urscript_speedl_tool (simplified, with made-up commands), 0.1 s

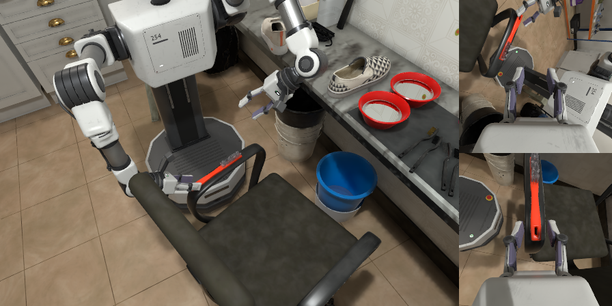R -195 879 604, 70 61 38, 62 -25 -75, 45. L 12 626 682, -72 69 6, -67 -71 20, 43. Camera 1576, -6 77 64, 100 8 0

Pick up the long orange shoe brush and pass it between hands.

right: speedl(in_tool([-0.007, 0.002, 0.054, 0.00, 0.00, 0.00]), a=5)
right: rq_move(135)
left: speedl(in_tool([-0.002, -0.002, -0.002, 0.00, 0.00, 0.00]), a=5)
left: rq_move(140)
